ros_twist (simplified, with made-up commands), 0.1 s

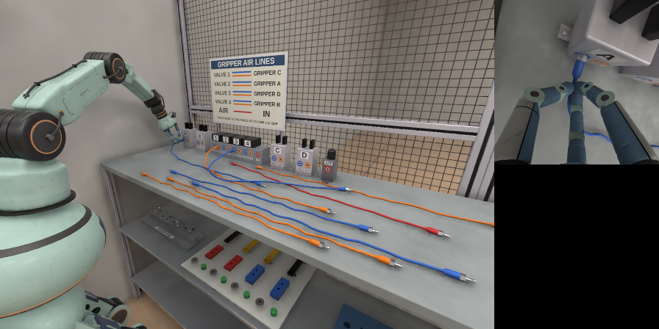R 630 333 57, 39 -11 -92, -17 -98 5, 0, tips 0 -13 146, 6 0 149, -3 2 148. Base. Camera -127 -748 366, 74 58 -34, 61 -79 -2

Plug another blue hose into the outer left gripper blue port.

twist: {linear: {x: -0.007, y: -0.003, z: 0.001}, angular: {x: 0.00, y: 0.00, z: 0.00}}
gripper: {position: 0.043}
thumb: {thumb_x: 0.000, thumb_y: 0.000, thumb_z: 0.000}
index: {index_x: 0.000, index_y: 0.000, index_z: 0.000}
middle: {middle_x: 0.000, middle_y: 0.000, middle_z: 0.000}
cmd_vel: {linear: {x: 0.000, y: 0.000}, angular: {z: 0.00}}
